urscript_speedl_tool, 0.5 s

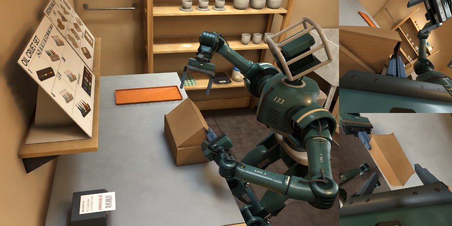R 123 604 1096, -22 92 -34, -98 -19 10, 100. L 185 732 966, -20 0 98, 76 -63 16, 2. Base. Camera 1728, 2 55 83, 100 -3 0

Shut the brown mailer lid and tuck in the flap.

speedl(in_tool([0.163, -0.041, 0.060, 0.14, -0.07, -0.56]), a=5) # right
rq_move(22) # right
speedl(in_tool([0.023, 0.038, 0.000, 0.00, 0.01, -0.78]), a=5) # left
rq_move(254) # left
set_base([0.000, 0.000, 0.000])
